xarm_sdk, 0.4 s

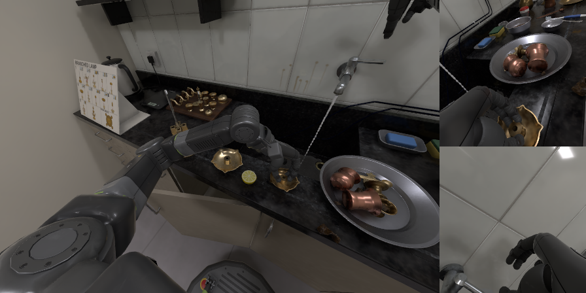R 767 -97 358, 47 -19 -86, 80 -34 50, 34, tips 15 23 124, 24 71 125, 6 72 125, -10 40 66, -22 39 59. L 442 23 42, -20 -21 -96, -71 71 0, 16, tips 15 -31 124, 24 -61 125, 6 -63 125, -9 -41 57, -21 -41 52. Base. Head 30 38. Camera 150 44 446, 57 39 -72, 49 -87 -8
right.set_servo_cartesian([767.5, -96.8, 358.3, 149.8, -0.3, 67.2])
right.set_gripper_position(301)
right.move_thumb(14.9, 22.5, 124.1)
right.move_index(24.0, 71.3, 125.0)
right.move_middle(6.4, 71.7, 125.4)
right.move_ring(-9.5, 40.5, 66.2)
right.move_little(-21.6, 38.9, 59.5)
left.set_servo_cartesian([441.7, 22.9, 42.5, -179.8, -16.9, -134.9])
left.set_gripper_position(137)
left.move_thumb(14.7, -31.4, 124.0)
left.move_index(24.0, -60.9, 125.5)
left.move_middle(6.0, -63.1, 125.2)
left.move_ring(-9.5, -41.0, 57.3)
left.move_little(-21.4, -41.0, 52.2)
base.move(0.0, 0.0, 0.0)
head.move(30.0, 38.0)

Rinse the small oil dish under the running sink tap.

right.set_servo_cartesian([767.7, -96.9, 358.1, 149.8, -0.3, 67.2])
right.set_gripper_position(304)
right.move_thumb(15.2, 23.0, 124.1)
right.move_index(24.0, 72.0, 125.5)
right.move_middle(6.4, 71.6, 124.6)
right.move_ring(-9.5, 40.5, 66.3)
right.move_little(-21.0, 39.6, 58.6)
left.set_servo_cartesian([530.6, 26.3, 59.1, -179.7, -24.5, -120.6])
left.set_gripper_position(8)
left.move_thumb(17.0, -55.5, 115.0)
left.move_index(21.8, -49.2, 120.5)
left.move_middle(5.4, -51.3, 120.6)
left.move_ring(-10.5, -41.9, 56.6)
left.move_little(-21.6, -41.7, 50.7)
